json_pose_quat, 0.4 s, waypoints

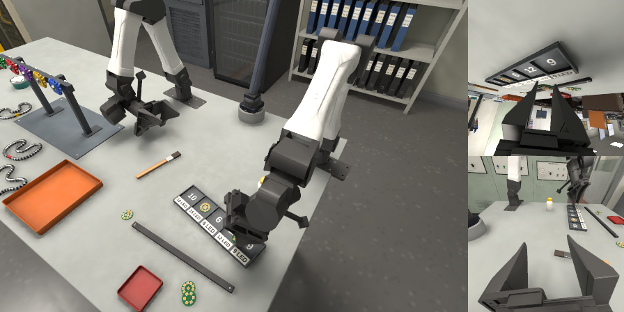R 283 -128 107, -3 98 -21, 97 9 24, 75. L 446 278 44, 39 -48 -79, 80 59 4, 29. Camera 686 440 594, -56 -43 -71, -61 80 0
{"right": {"position": [0.283, -0.128, 0.107], "rotation": [0.392, -0.466, -0.623, -0.490], "gripper": 0.075}, "left": {"position": [0.446, 0.278, 0.044], "rotation": [0.300, 0.430, 0.841, -0.132], "gripper": 0.029}}

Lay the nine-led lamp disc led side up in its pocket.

{"left": {"position": [0.430, 0.296, 0.033], "rotation": [0.283, 0.409, 0.856, -0.138], "gripper": 0.028}}
